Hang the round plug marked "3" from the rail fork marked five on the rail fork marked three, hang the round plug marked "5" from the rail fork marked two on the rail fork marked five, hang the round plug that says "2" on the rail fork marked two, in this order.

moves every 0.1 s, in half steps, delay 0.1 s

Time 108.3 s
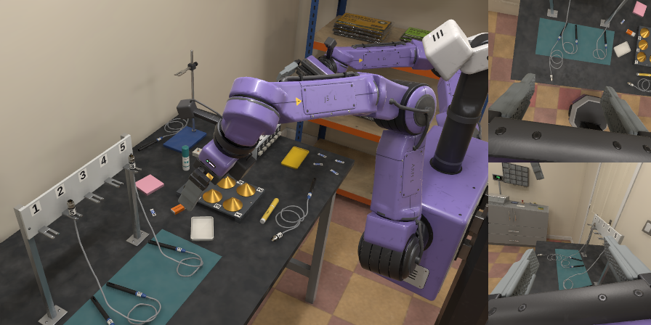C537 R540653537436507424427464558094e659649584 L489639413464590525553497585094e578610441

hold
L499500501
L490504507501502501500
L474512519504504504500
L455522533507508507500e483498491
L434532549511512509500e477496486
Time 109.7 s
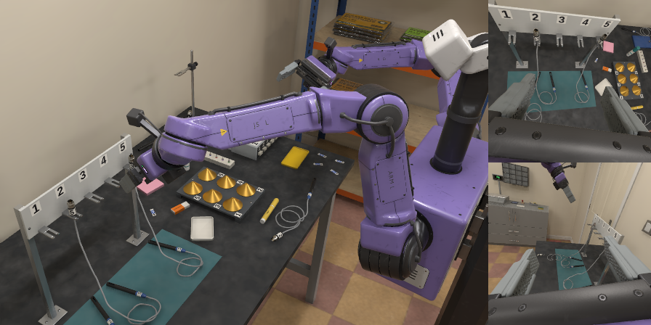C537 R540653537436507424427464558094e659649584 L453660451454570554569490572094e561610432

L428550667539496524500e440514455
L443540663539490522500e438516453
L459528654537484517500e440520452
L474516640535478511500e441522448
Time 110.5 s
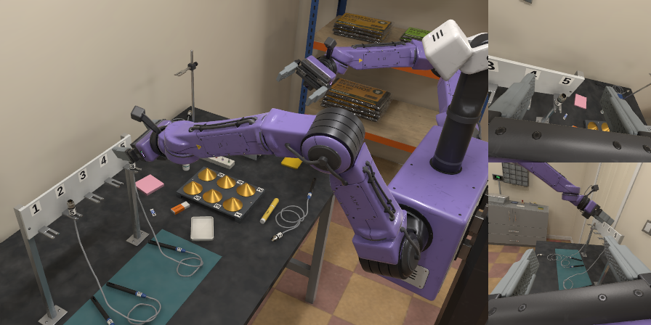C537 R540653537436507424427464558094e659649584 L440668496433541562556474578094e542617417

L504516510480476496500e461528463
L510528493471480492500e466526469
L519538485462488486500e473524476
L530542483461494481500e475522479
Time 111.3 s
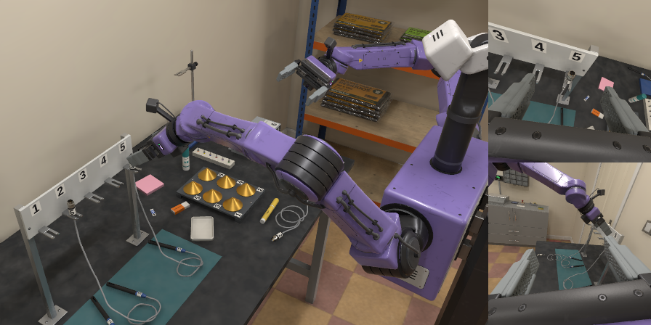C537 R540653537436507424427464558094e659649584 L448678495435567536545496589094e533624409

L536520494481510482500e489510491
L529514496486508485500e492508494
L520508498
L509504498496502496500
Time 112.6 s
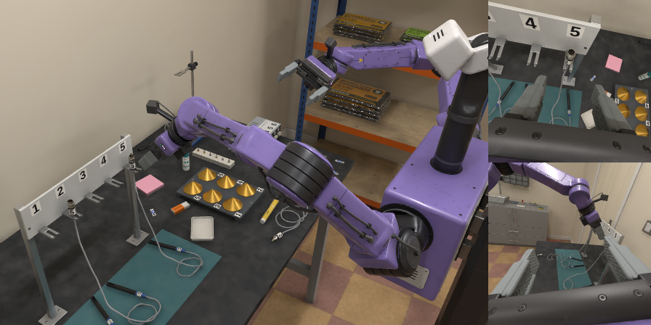C537 R540653537436507424427464558094e659649584 L449684496443576532550500587064e528629412

L454530523
L455530522500500500488
L455530522
L456528524500500500495
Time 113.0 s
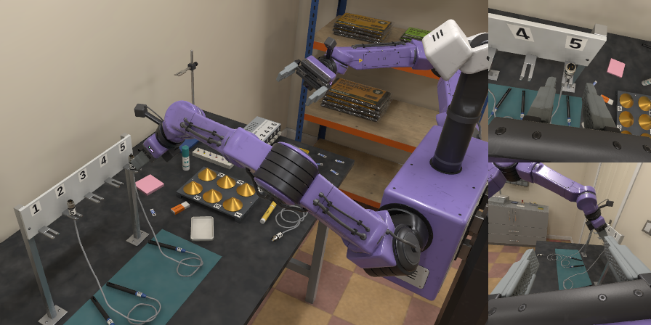C537 R540653537436507424427464558094e659649584 L441689500444576532550500587039e523634418

L464524520
L472518514
L483510508
hold
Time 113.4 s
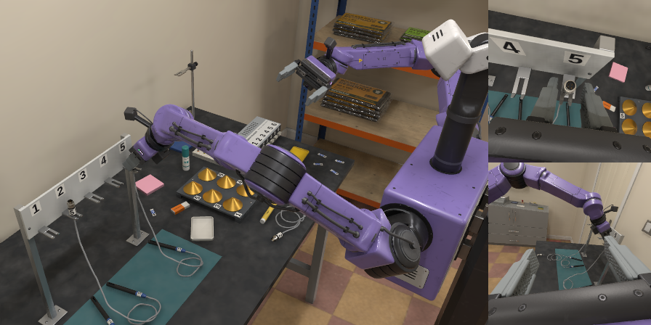C537 R540654537436507424427464558094e659649584 L436693503444576532550500587034e521638423

hold
L500500500500500500466
hold
hold
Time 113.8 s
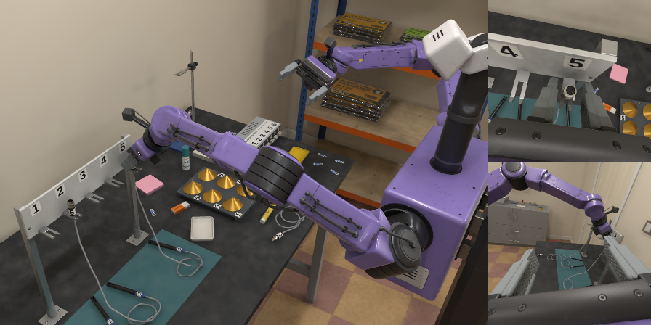C537 R540653537436507424427464558094e659649584 L435694503444576532550500587016e520638423

hold
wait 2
L501492499
L507486496
L522484488
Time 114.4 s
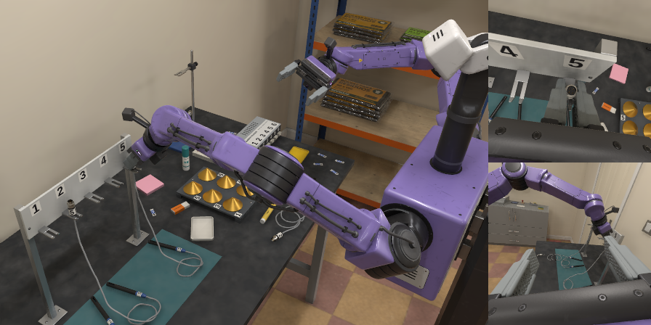C537 R540653537436507424427464558094e659649584 L435693503444576532550500587014e521638423

L539488478
L552494466
L553496454
L535500438e524476437
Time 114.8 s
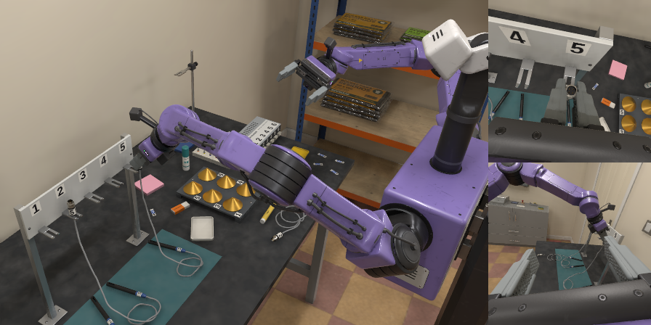C537 R540653537436507424427464558094e659649584 L442691498443576532550500587014e524633416

L508500422e517488433
L477502407e506506429
L455502398e497520429
L442502393e493528433
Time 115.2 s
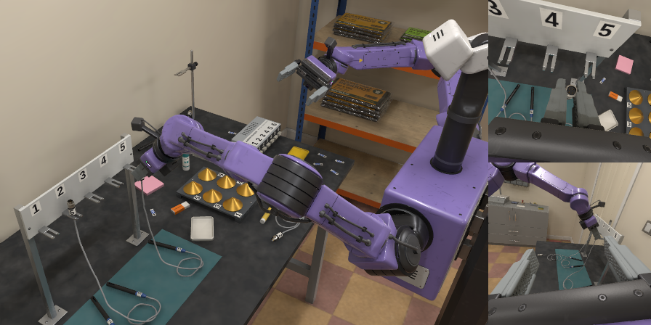C537 R540653537436507424427464558094e659649584 L441691485444576532550500587014e525633404

L439502395e494530440
L439500412
L439502436
L448502467
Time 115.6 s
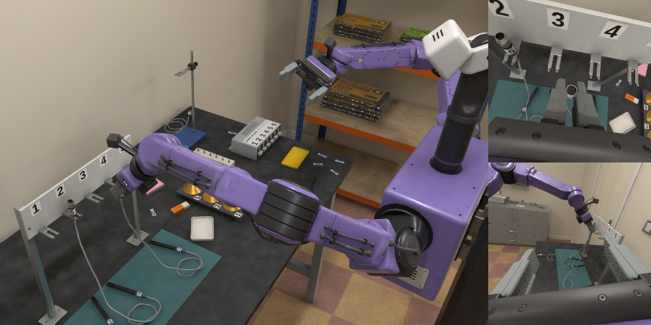C537 R540653537436507424427464558094e659649584 L431692469444576532550500587014e524638397

L458504490
hold
L490500504
L499498501
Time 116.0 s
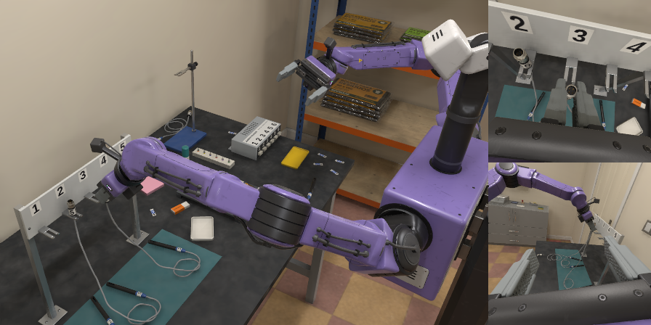C537 R540654537436507424427464558094e659649584 L425692468444576532550500587014e522640398

hold
hold
hold
L491498505
L483498508
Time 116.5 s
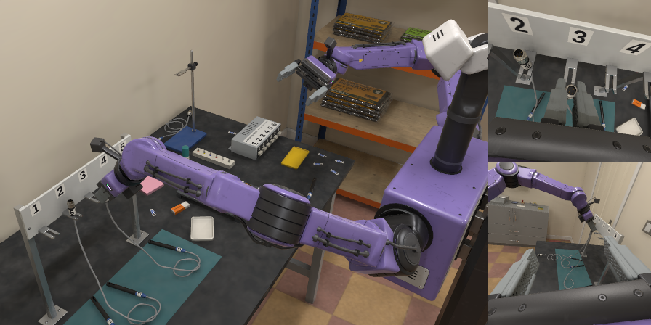C537 R540653537436507424427464558094e659649584 L425692468444576532550500587014e521641399

L475498514
L470498517
L468502518
L468504518
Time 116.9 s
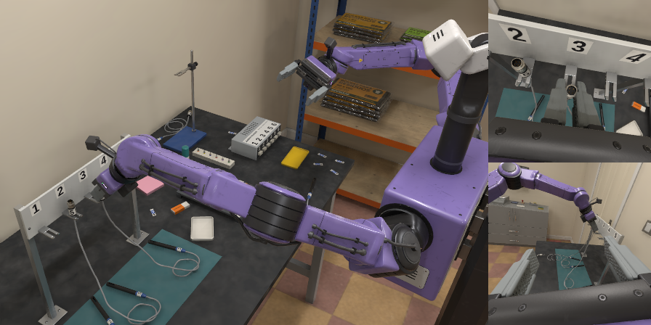C537 R540653537436507424427464558094e659649584 L421692471444577532550500587014e519643404

L477508513
L485510508
L494510503
hold
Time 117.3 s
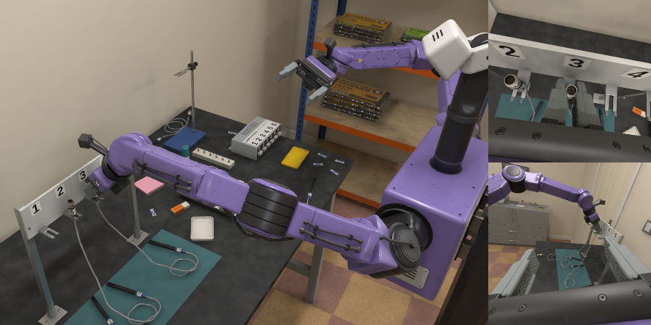C537 R540653537436507424427464558094e659649584 L418693473444577532550500587014e517645407

hold
hold
hold
L500502500501500499532
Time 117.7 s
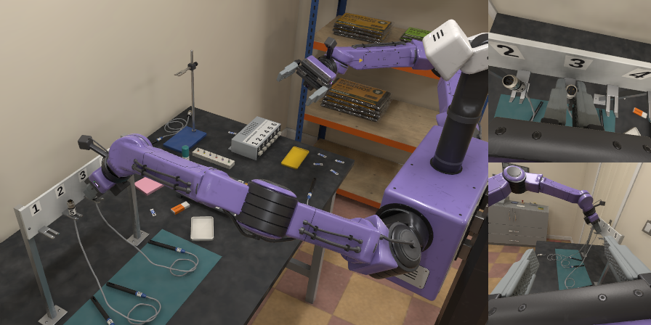C537 R540653537436507424427464558094e659649584 L418694473444576532550500587014e517645407

hold
hold
L500498500
L503496497
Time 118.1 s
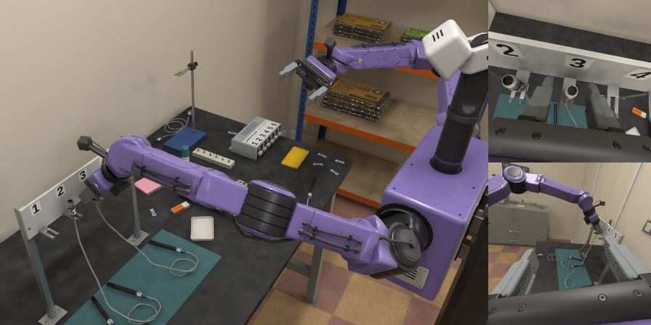C537 R540653537436507424427464558094e659649584 L417694473444576533550499587046e517645407

L509494495
L520490490
L533484483
L545480475
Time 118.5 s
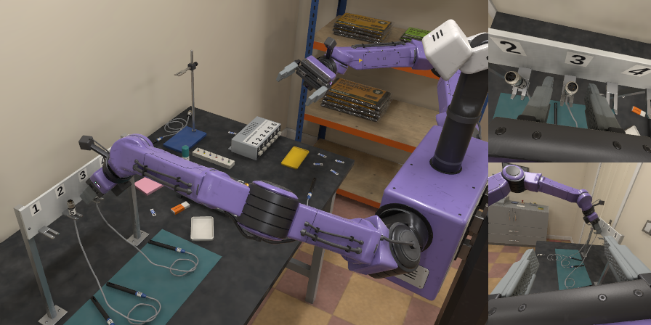C537 R540653537436507424427464558094e659649584 L420693471444576533550499587046e518643404

L549476471
L546478474
L536482480
L522490488499500499500
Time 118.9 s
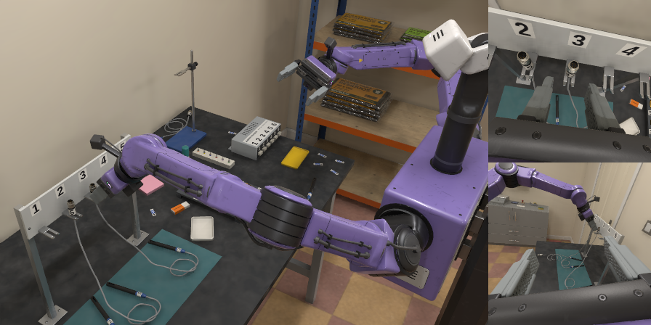C537 R540653537436507424427464558094e659649584 L428689467444576533550499587046e523640396

L510496493
hold
hold
hold
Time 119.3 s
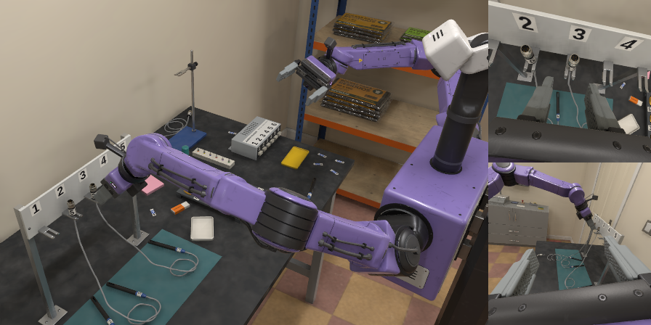C537 R540653537436507424427464558094e659649584 L429688466444576532550500587046e524639395

L496498493
L489498483
L479500465
L467500449501500501500e499512484
L456502437
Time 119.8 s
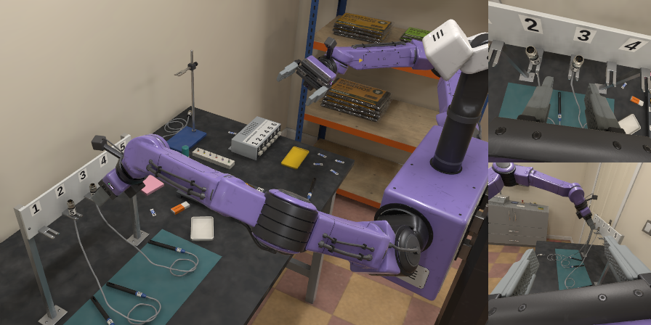C537 R540653537436507424427464558094e659649584 L427688463444576532550500587046e523641393

L449504435500500503494
L445510458
L444516483500500500490
L444520507
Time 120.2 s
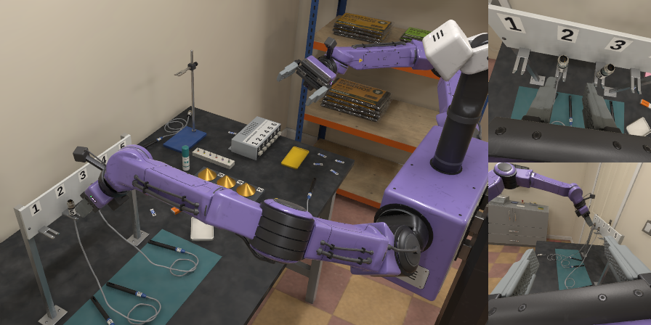C537 R540653537436507424427464558094e659649584 L418689454444576533550500587036e521645394

L448522520
L458518522
L471514519
L483506511
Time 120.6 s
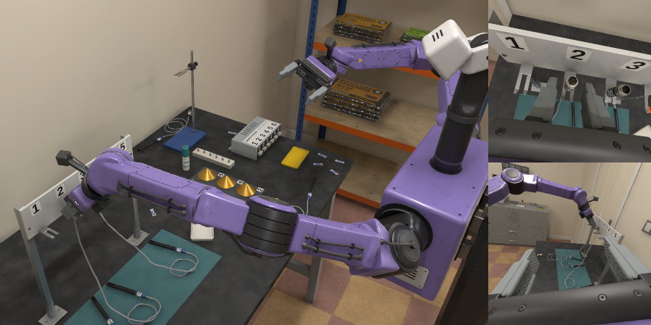C537 R540654537436507424427464558094e659649584 L410693457444576533550499587036e516649402

L493502504500498503497
hold
L500500500501500501466
L500500500500500500500
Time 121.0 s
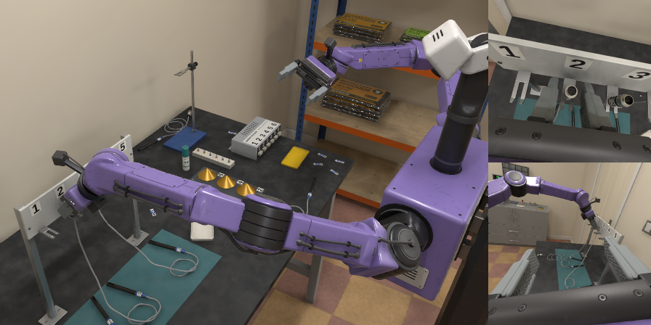C537 R540653537436507424427464558094e659649584 L409693458443576532549500587019e516649403

hold
hold
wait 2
L503492497
L509486495
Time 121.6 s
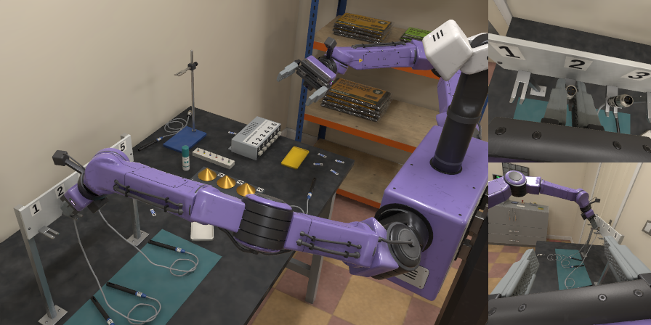C537 R540653537436507424427464558094e659649584 L409693457443576532549500587014e516649403

L525484486
L544488476
L563494474
L574498483
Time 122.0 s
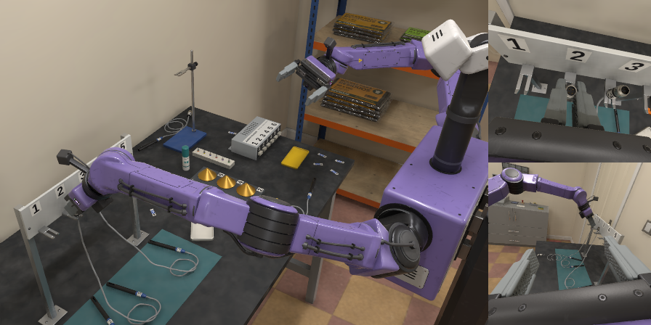C537 R540653537436507424427464558094e659649584 L414691454443575532549500587014e519646396

L577500516
L574500554
L571500589e517458522
L569500608
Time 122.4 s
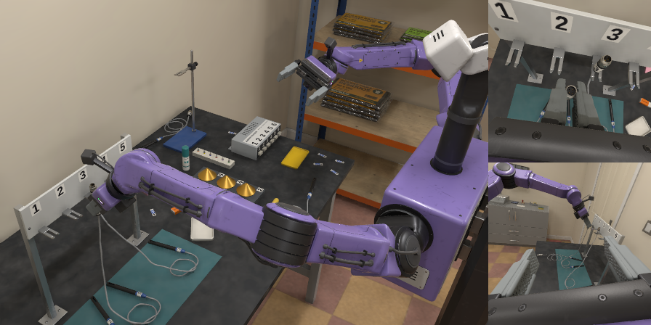C537 R540653537436507424427464558094e659649584 L427691460443576532549500587014e524641391

L568500616
L568500616
L567500615
L563500613
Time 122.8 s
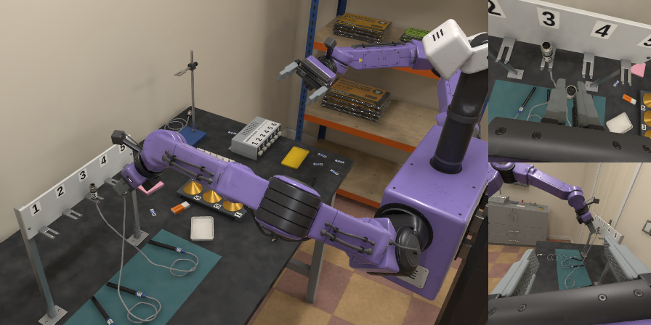C537 R540653537436507424427464558094e659649584 L438691479443576532549500587014e525634401

L550500608
L534500599
L511504574
L492504548
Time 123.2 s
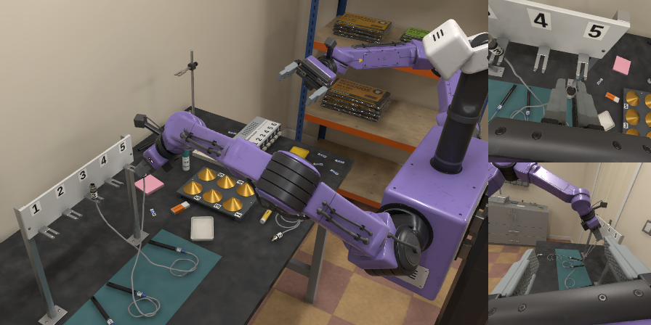C537 R540653537436507424427464558094e659648584 L444691496443576532549500587014e525632412

L486502523
hold
hold
hold
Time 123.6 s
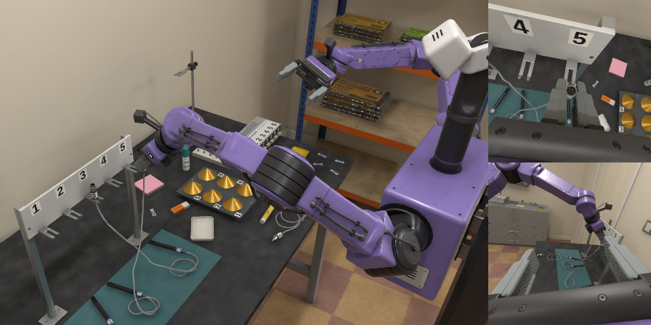C537 R540653537436507424427464558094e659649584 L442692499443576532549500587014e524633415

hold
hold
L493500504
L483500508
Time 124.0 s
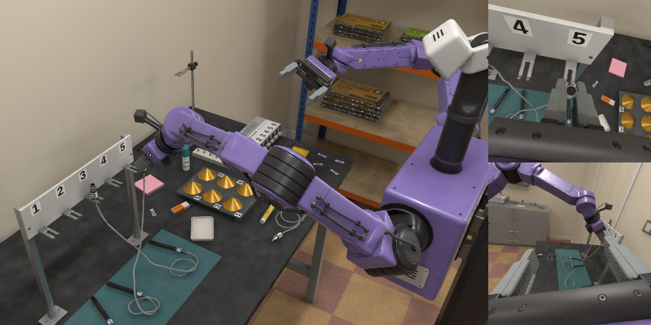C537 R540653537436507424427464558094e659649584 L442691499443576532549500587014e524633416

L475500514
L470500517
L468502518
L468504518
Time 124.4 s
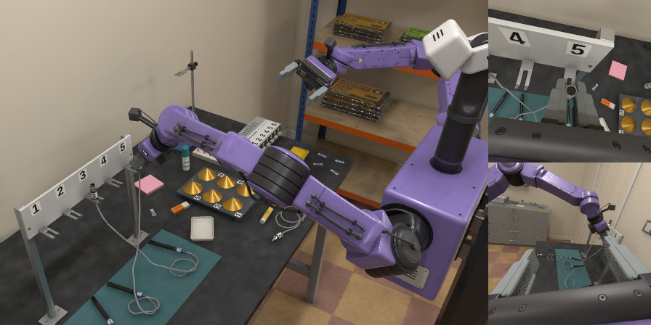C537 R540653537436507424427464558094e659649584 L438692501444576532549500587014e522636420

L477508513
L485512508
hold
hold
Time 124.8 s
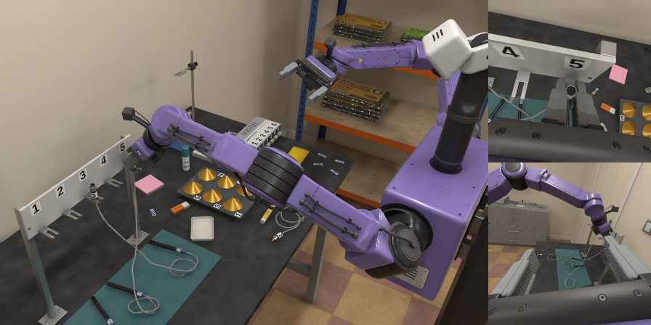C537 R540653537436507424427464558094e659649584 L435693503443576532549500587014e520639422

hold
hold
L500502500500500500532
hold
hold
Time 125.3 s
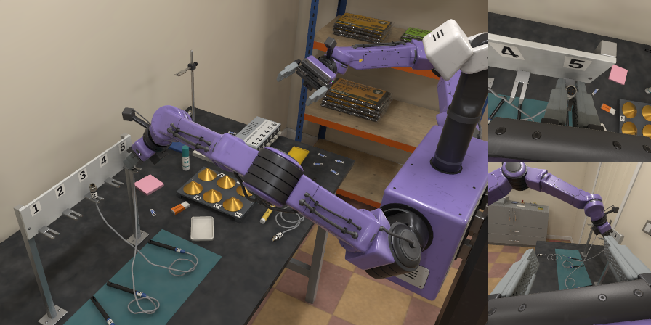C537 R540653537436507424427464558094e659649584 L435693503443576532549500587038e520639422

hold
L501498499
L504496496e507490499
L512494492
L528486486
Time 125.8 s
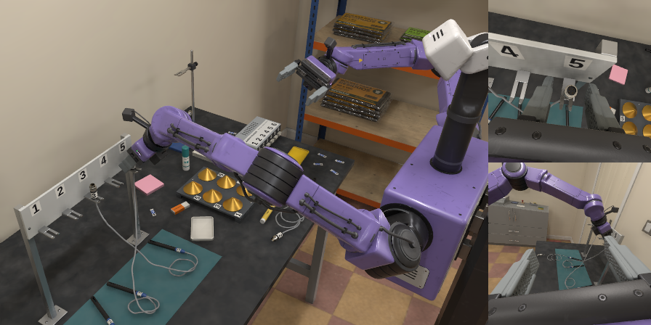C537 R540653537436507424427464558094e659649584 L435693503443576532549500587046e521638422

L539480478
L549474474
L549476471
L542480478
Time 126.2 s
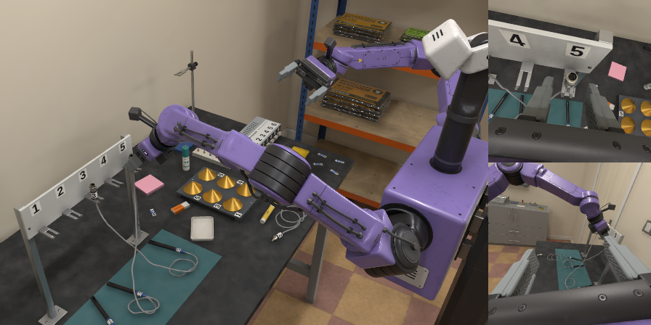C537 R540653537436507424427464558094e659649584 L441690500443575533549500587046e524632416

L528486483
L516494491
hold
hold
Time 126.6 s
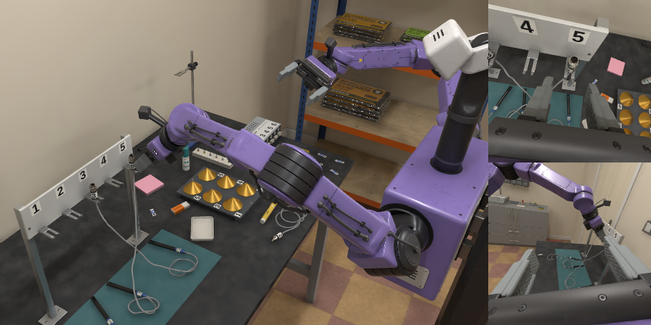C537 R540653537436507424427464558094e659649584 L446688497443576532549500587046e526630413

hold
L508504500500498497500
L518514502500494492500
L538532506502488482500
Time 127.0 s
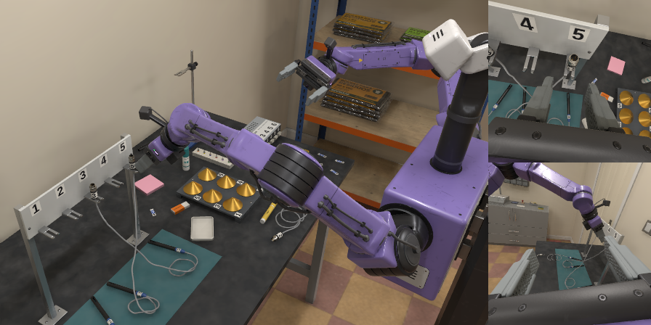C537 R540653537436507424427464558094e659649584 L447689497444576532548499588046e527630413

L558548510504480472500
L581568515505474461500
L597580517505468455500
L608588518505466449500
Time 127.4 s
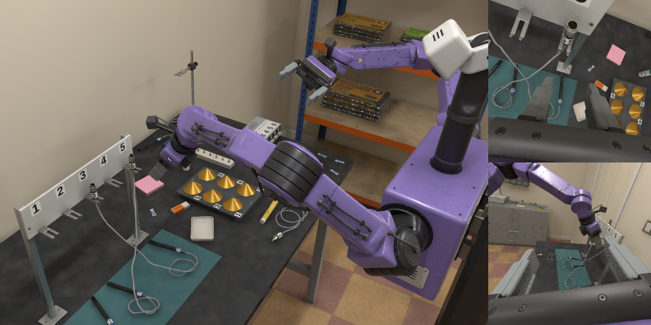C537 R540653537436507424427464558094e659649584 L459698499456585527535489593046e526630415

L611588518505464446500
L612588519505464446500e488514522
L612588519505464446500e486518521
L614588521505464446500
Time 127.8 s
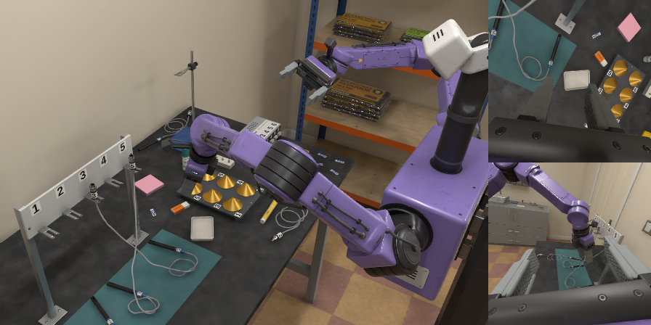C537 R540653537436507424427464558094e659648584 L477713502477595523510479597046e525632419

L614586521507464445500
L612586522507464445500
L611584520508464447500
L612584522507464448500
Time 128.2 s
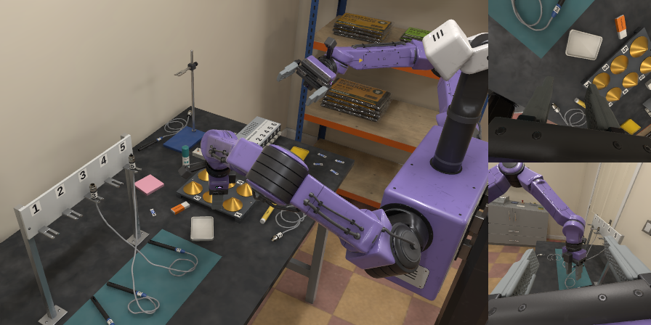C537 R540653537436507424427464558094e659649584 L496727505502597524483477596046e520638421

L612582522507464448500
L612582525507464448500
L612582525508464447500
L609582525508464447500
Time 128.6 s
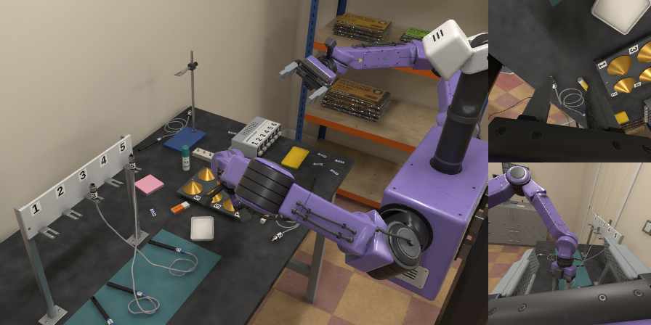C537 R540653537436507424427464558094e659649584 L514741509525592530458483589046e515647422

L607578525508464447500
L597570523506466451500
L584560521506470459500
L563546516504478469500
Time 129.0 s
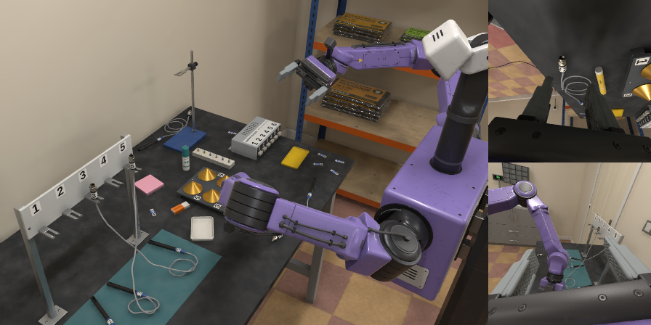C537 R540653537436507424427464558094e659649584 L531753513543582539438495578046e511660423

L543532509504486480500
L521516505503492489500
hold
hold
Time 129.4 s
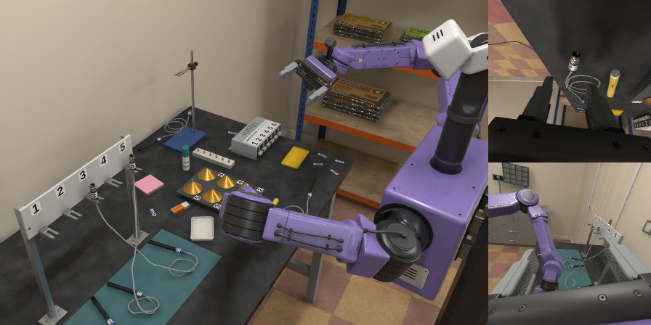C537 R540653537436507424427464558094e659649584 L536757514547577543433500574046e509665423

L500500500
hold
hold
L501508501500500500497
L503518503500500500494
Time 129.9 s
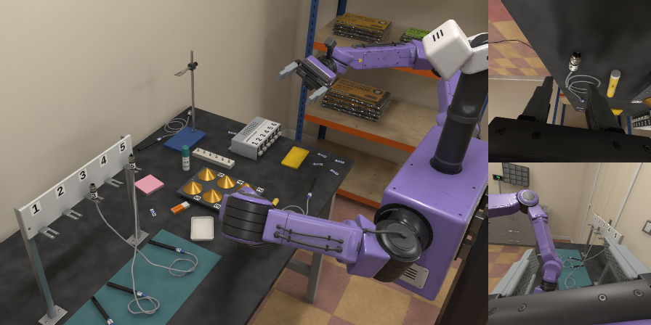C537 R540653537436507424427464558094e659649584 L536757514547577543433500574043e509665423

L504530507
L507540510500498500496
L508546512
L508548512
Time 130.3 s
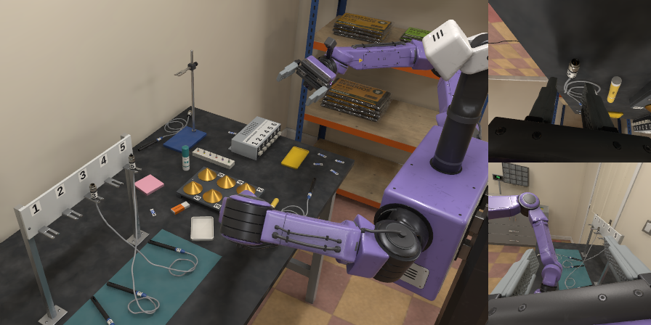C537 R540653537436507424427464558094e659649584 L537763516547577543432500573036e509669426

L504540510
L504532507
hold
L501510501500500500497
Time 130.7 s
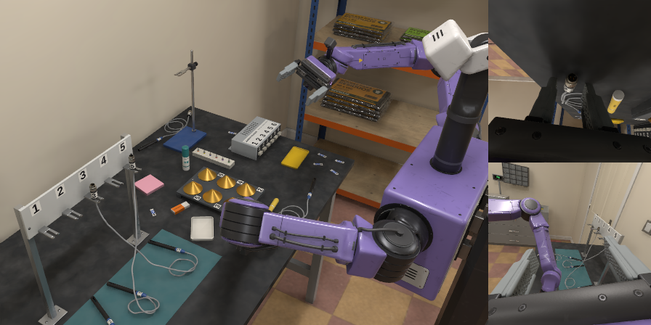C537 R540653537436507424427464558094e659649584 L538769517547577544432500573036e509674428

hold
L500500500500500500467
L500500500
hold
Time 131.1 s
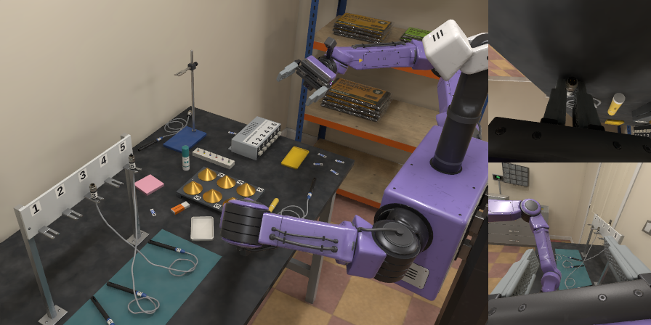C537 R540653537436507424427464558094e659649584 L538769517547577544432500573014e509674429

L500500500
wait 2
L500488500
L499476499
L496452496
L492432488
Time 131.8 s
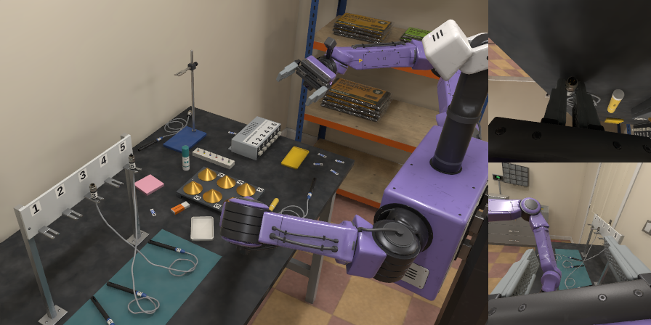C537 R540653537436507424427464558094e659649584 L538766517547577544432500573014e509672427

L480412472500506508500
L468404456498512518500
L452400438496518528500
L444400427494520532500
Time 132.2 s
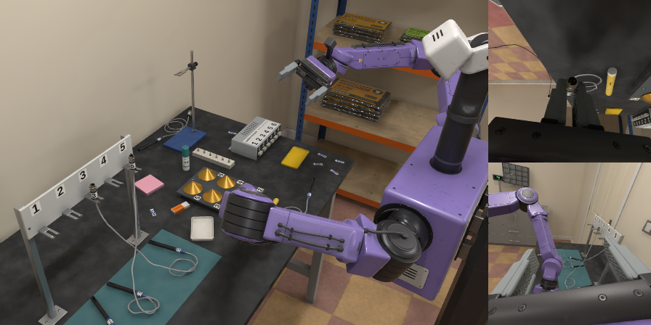C537 R540653537436507424427464558094e659649584 L533751511543580541436495576014e511659420

L437400419494520532500
L434402416496520534500e543418423
L431402416496520534500
L431400416494522535500
